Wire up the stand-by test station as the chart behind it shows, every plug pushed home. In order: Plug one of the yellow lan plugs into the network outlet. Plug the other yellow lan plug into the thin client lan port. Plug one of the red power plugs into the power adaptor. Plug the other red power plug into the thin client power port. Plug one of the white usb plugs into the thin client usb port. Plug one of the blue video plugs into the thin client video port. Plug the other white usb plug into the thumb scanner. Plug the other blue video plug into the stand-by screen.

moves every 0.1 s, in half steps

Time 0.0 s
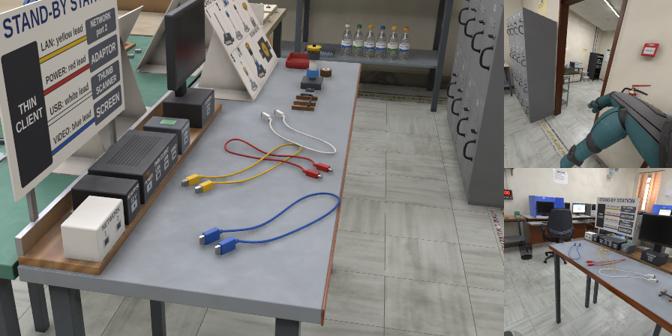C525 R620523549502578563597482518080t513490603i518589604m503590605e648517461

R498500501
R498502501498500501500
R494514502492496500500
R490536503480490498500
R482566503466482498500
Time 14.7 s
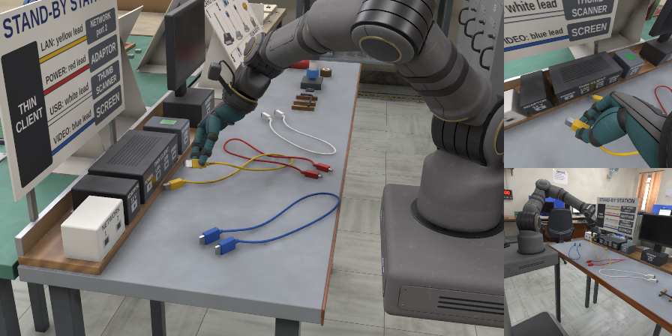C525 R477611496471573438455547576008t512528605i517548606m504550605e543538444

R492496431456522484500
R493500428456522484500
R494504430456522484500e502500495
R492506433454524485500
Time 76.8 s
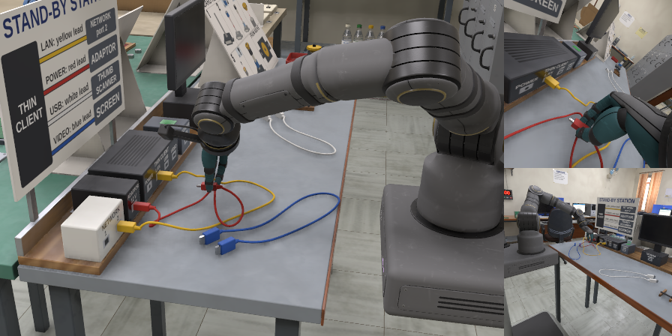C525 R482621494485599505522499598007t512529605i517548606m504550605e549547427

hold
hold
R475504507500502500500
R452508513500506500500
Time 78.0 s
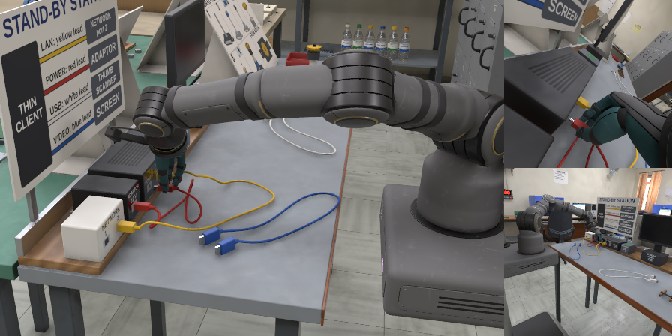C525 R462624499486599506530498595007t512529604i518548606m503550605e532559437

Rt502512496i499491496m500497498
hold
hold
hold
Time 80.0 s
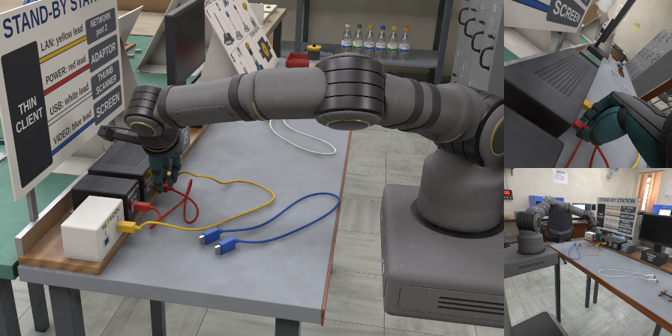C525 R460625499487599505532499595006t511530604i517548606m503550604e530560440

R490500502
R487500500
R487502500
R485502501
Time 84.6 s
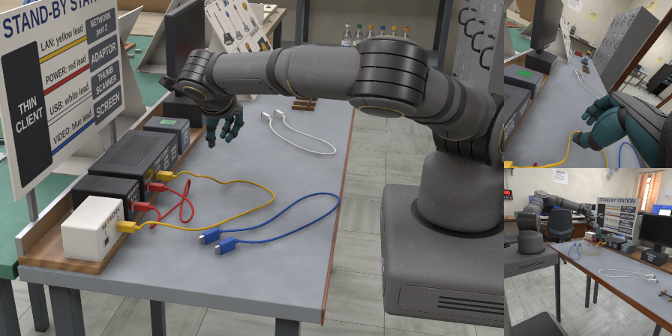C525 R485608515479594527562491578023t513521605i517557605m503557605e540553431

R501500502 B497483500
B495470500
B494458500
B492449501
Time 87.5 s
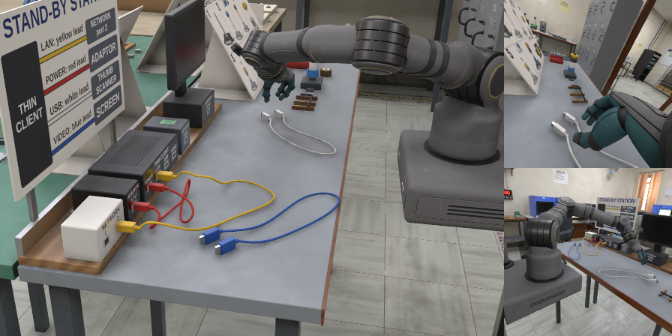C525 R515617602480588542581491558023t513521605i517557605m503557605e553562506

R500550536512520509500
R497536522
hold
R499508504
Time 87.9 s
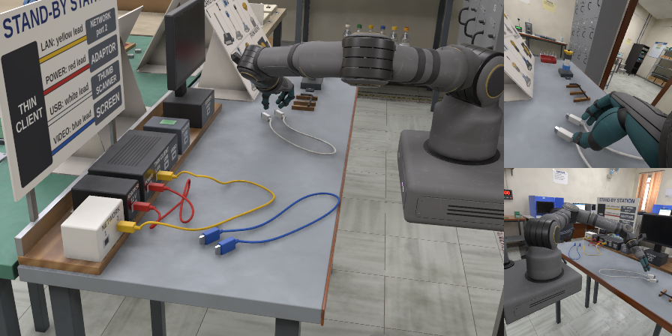C525 R515623607481585549586491550023t513521605i517557605m503557605e549569509

hold
hold
hold
R492512513t500502500i500498500m500499500
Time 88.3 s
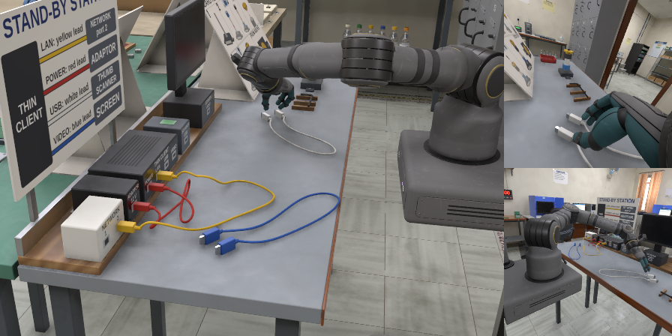C525 R515624607481585549586491550023t513521605i517557605m503557605e549569509

R485526523497502499500t500506499
R482538528t500501500
R484540525
R489538517
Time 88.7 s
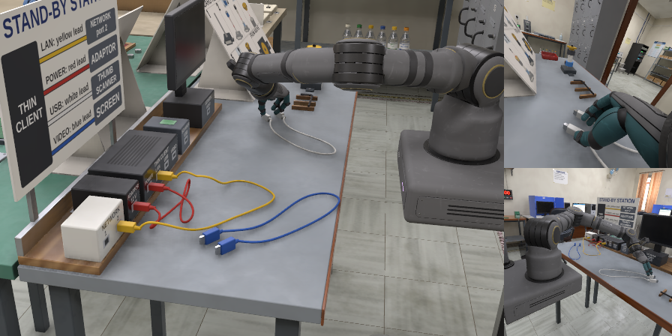C525 R512629611482586548587491549020t513523604i517556605m503556605e547572514

R493532511t500499500
R496522506
hold
hold
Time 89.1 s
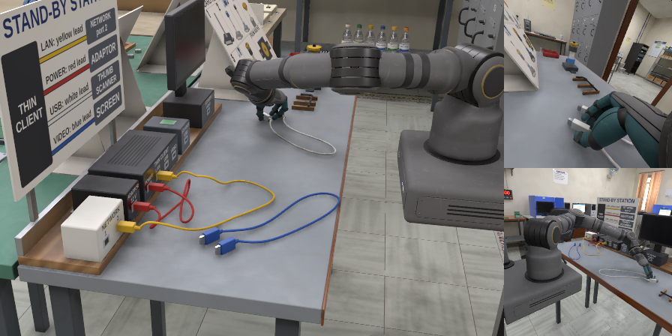C525 R512633612482586548587491549020t513523604i517556605m503556605e546574515

hold
Rt500502500i500498500m500498500
Rt500505500i500496500m500496500
Ri500495500
Rt500504500i500495500m500496500
R498504501t500504500i500495500m500496500
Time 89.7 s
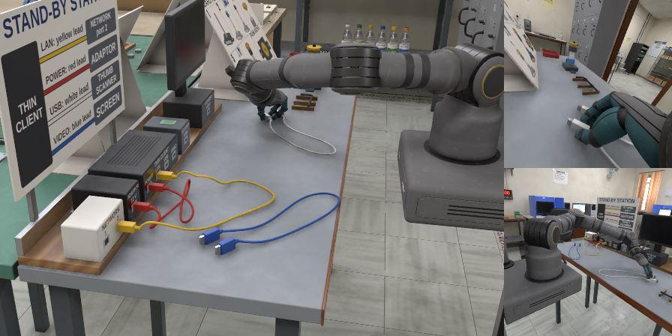C525 R512633612482586548587491549012t513527604i517551605m504553605e546574515

Rt500504500i500495500m500496500
Rt500504500i500495500m500496500
R498504501t500499500i501500500m500496501
Ri500500499m500496500
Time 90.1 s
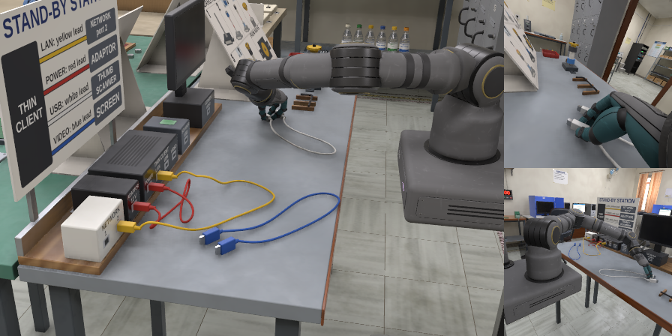C525 R512632612482586548587491549008t513529605i518548606m504551605e546574515

Rm500495500
Rm500494500
hold
Rm500495500
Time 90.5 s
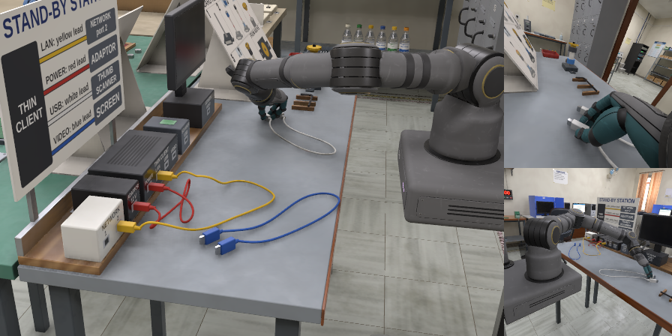C525 R512632612482586548587491549008t513527605i517548605m504547606e546574515

Rt500502499m500499499
Rt501509497i500496498m500497498
Rt501515495i500492497m500495497
Rt501518494i500490496m500493497
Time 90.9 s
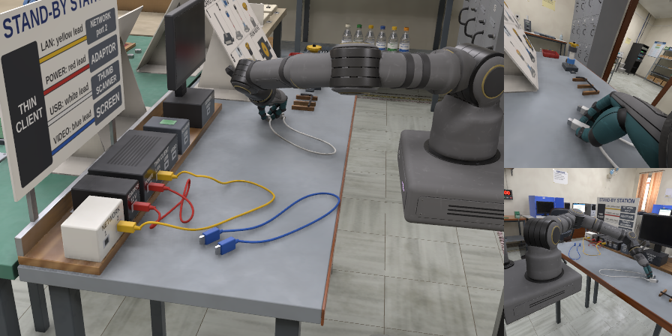C525 R512632612482586548587491549005t513530604i518547604m504547605e546574516

Rt501516494
Ri499490496
hold
hold
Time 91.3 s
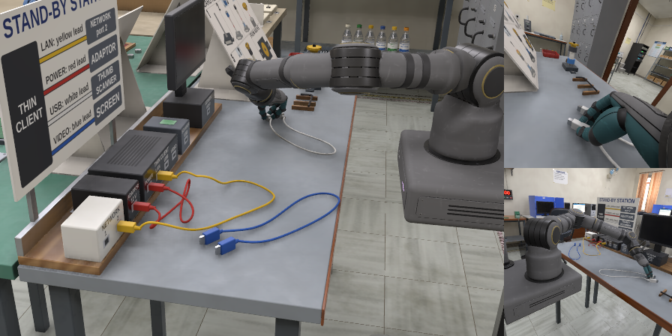C525 R512632612482586548587491549004t513531604i518547605m504547605e546574516

hold
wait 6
R497502499
R497484497
R497464491499500503500
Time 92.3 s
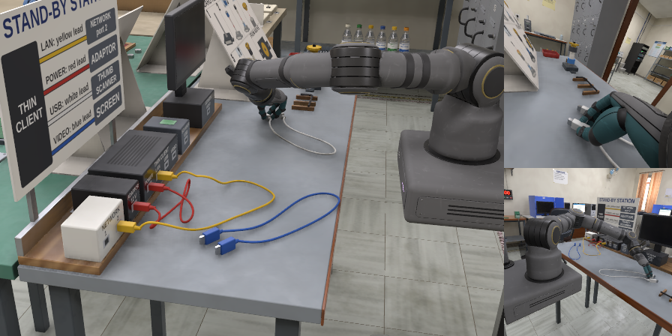C525 R511632611482586548587491549004t513531604i518547605m504547605e546574515

R493440479492498507500t501512496i499491497
R490426465483494512500t501510497i499493498m500495498
R484426450473488518500
R481432437466486523500t501512496i500493497
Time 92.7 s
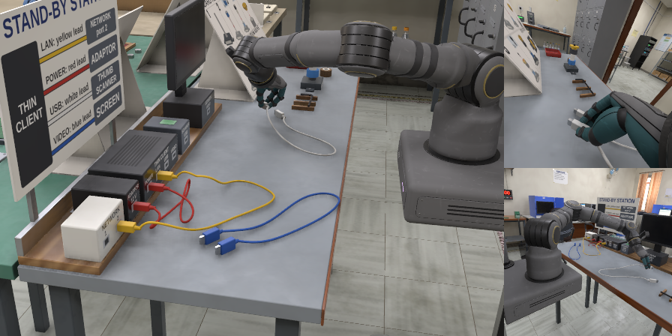C525 R509621605474588539585502553004t513530604i517547605m503546605e549565513

R478442427461484527500
R475452418459484528500t501514495i500492497m500495498
R472462410459482528500t501515494i499491496m500494497
R470470405459482528500t501516494i499490496
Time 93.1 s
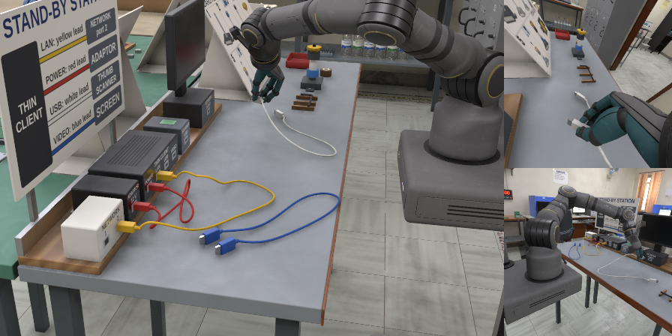C525 R505614592458589517578525557004t513530604i517547605m503546605e556550511

R468478399458482530500
R465484391458482530500e553438500
R460490385457482528500
R458494379457482528500
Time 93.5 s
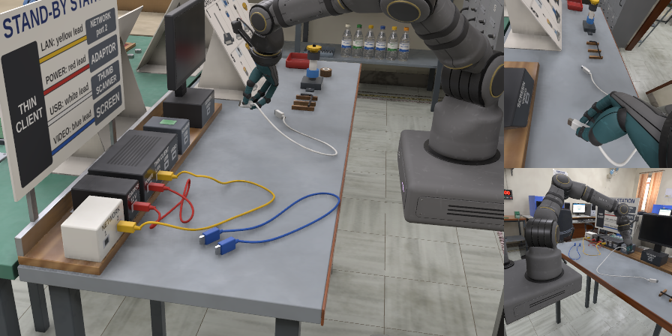C525 R499611574444583493567550556004t513530604i517547605m503546605e565539511

R458498377457482528500
R458502377457482528500
R462504382457482528500
R461508386457482528500
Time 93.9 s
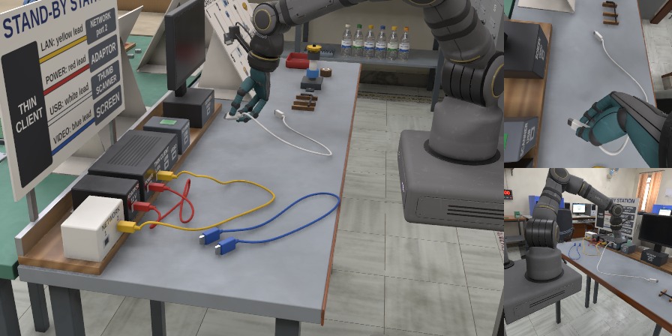C525 R492611554434569470553570548004t513530604i517547605m503546605e571533513

R465510396458482530500
R467512401458482530500
R469514409458482530500
R469518415458482530500e489498529
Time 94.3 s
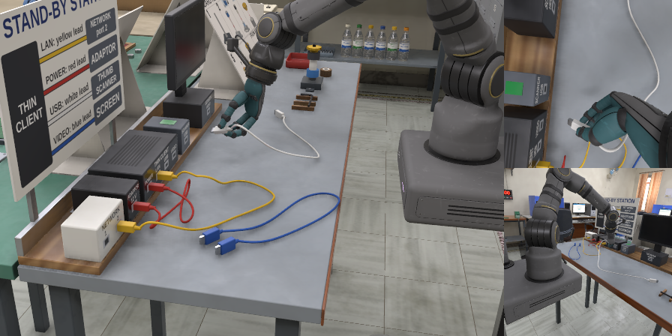C525 R487613538429549450536587534004t513530604i517547605m503546605e573529518

R470522424457482528500
R470528430457482528500
R469534439457482528500
R469540450458484530500
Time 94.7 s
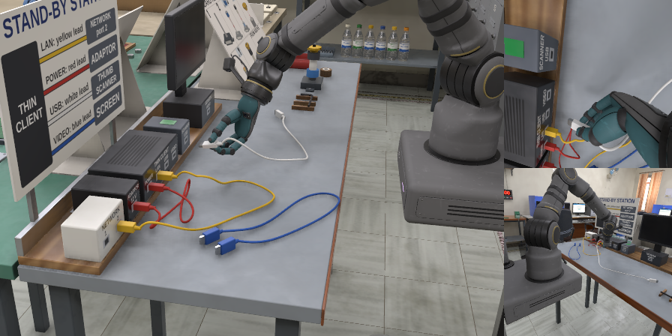C525 R482616526429526435520597516004t513530604i517547605m503546605e569531522

R468544465463486526500
R467548478470490522500
R476536492
R487524498490496508500
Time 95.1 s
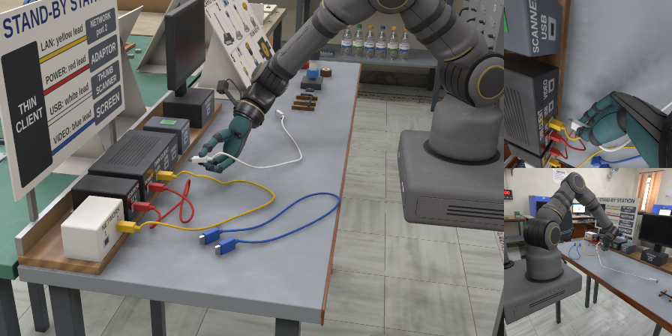C525 R477622521431508428509600502004t513530604i517547605m503546605e560538525

Rt500513496i500492497m501495498
Rt499510496i500493497m501496498
hold
hold
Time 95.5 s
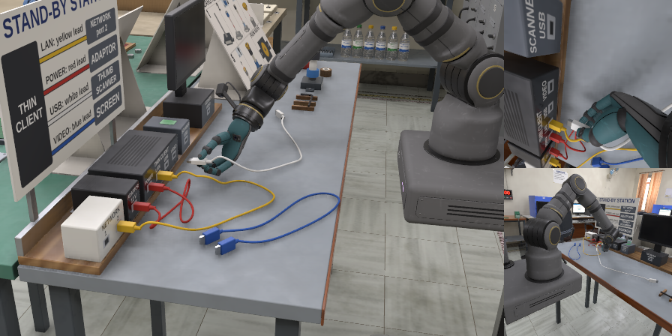C525 R477623522431506428508600501004t512529604i518546604m504547605e559539526

Ri500494498
R496500501
R484508504500502500500
R469514507503504501500
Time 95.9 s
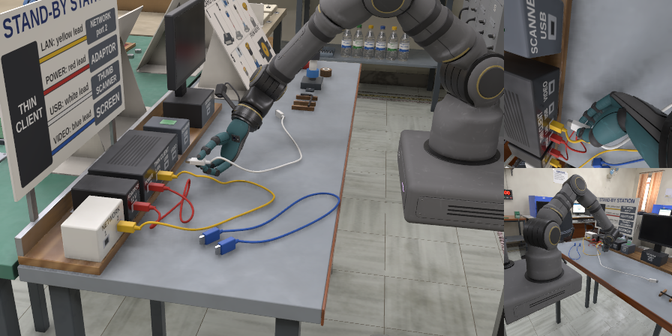C525 R476623522431506428508600501004t512529604i518546605m504547605e558540526

R461518510t501511497
R459516510503504501500
R463512509e480528497
R469506509
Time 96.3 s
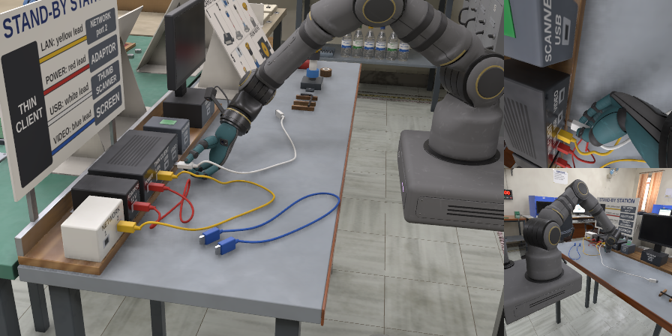C525 R470626523430507429507600502004t512529604i518546605m504547605e555544526

R479504506
hold
hold
hold
hold
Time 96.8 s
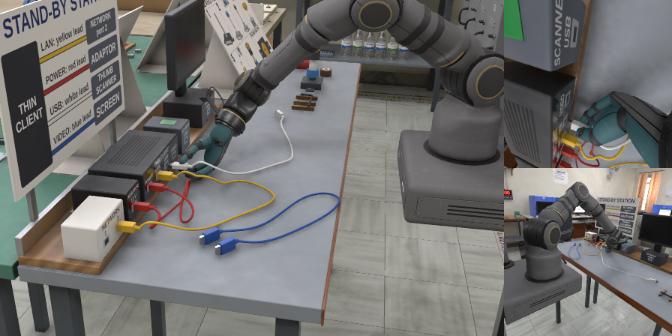C525 R468626523430507429507600502004t512529604i518546605m504547605e554546526

R499500503
R497500503500498500500t502511496
R493500505
R491498503
R489498504
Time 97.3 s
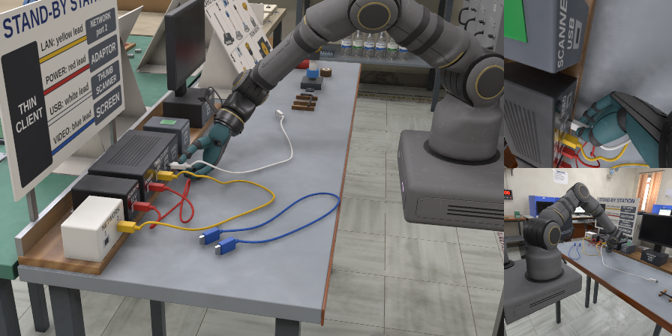C525 R467626524430507429507600502004t513530604i518546605m504547605e553547526

R491498503
R492500503
Rt502513496i499492497m500495498
Rt503515495i499491496
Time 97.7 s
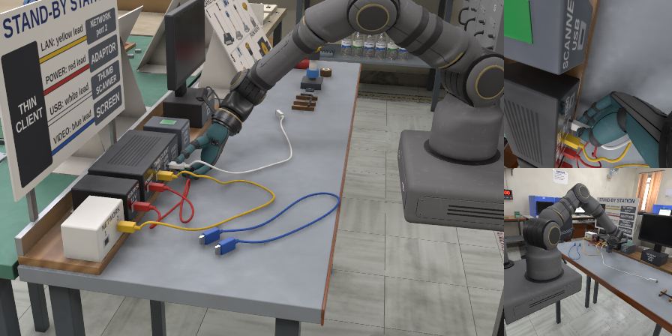C525 R466626524430507429507600502004t512530604i518546605m504547605e553548526

Rt503516494m500494497
Ri499491496
hold
Rt504519493i499489495m501493497
R494498502t505525489i499485493m501491496
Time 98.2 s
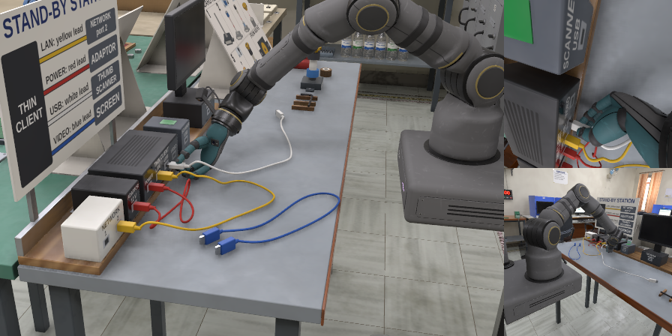C525 R466626524430507429507600502004t512530604i517546604m504547605e553548526

Rt505526488
R490498502i498484492m500490495
R488496502
R484494504
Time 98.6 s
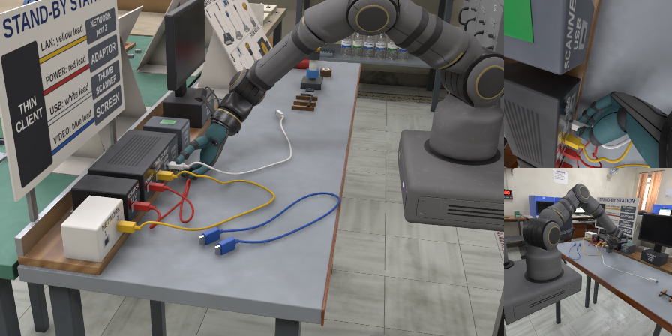C525 R466627524431507428508600502003t512530604i519545604m504547605e552548526

R484494502t506526488
R480494503
R480496503
R478496504
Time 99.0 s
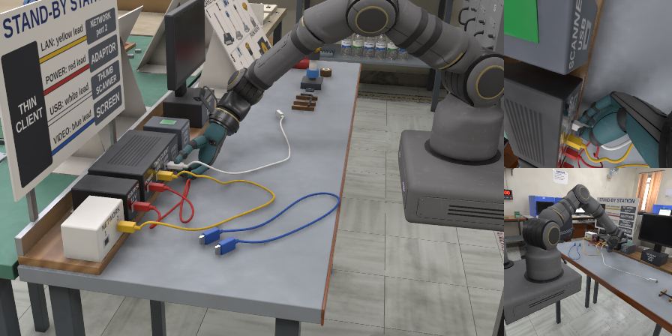C525 R465626524431507428508600503003t511531604i519546604m504547605e552549526

R476496504t505526487i498485493
hold
hold
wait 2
R496498499
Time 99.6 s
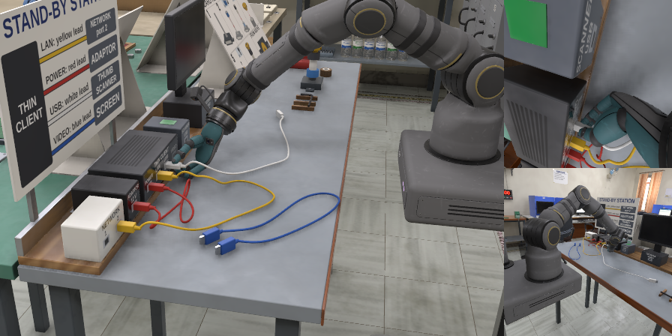C525 R463626525430507428508600503003t509531603i514546604m504547605e551549527

R504500499
R506500500t507525489i503483492
R506500500
hold
